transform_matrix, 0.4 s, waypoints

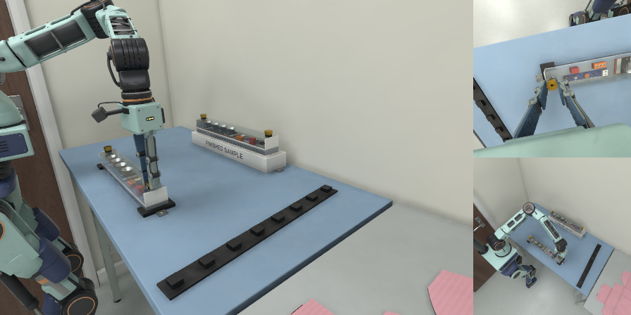R 307 -421 81, 0 0 -100, -8 100 -1, 24. Base. Camera 97 -1054 355, 56 75 -34, 79 -61 -4
matrix: -0.997 -0.081 0.003 0.307 -0.081 0.997 -0.005 -0.421 -0.003 -0.005 -1.000 0.081; gripper: 0.024
base: 0.000 0.000 0.000

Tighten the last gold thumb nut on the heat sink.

matrix: -0.667 0.745 -0.004 0.307 0.745 0.667 0.003 -0.421 0.004 -0.001 -1.000 0.081; gripper: 0.015
